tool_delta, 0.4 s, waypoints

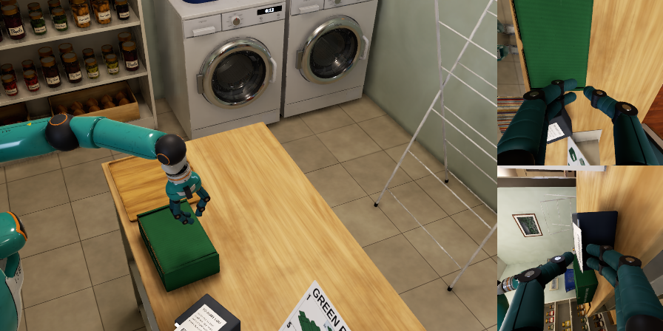R -164 1114 655, 68 17 71, -11 99 -13, 18, tips 0 -18 145, 12 17 146, -12 17 146. L -141 999 964, 15 99 7, 88 -17 44, 9, tips 0 14 146, 12 -12 146, -12 -13 147. Base. Camera 2044, 0 65 76, 100 0 0

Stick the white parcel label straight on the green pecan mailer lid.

R499498519503500500491t500504501i500495501m500495501 L501500501500500500501t500500500i500500500m500500499 B500500500
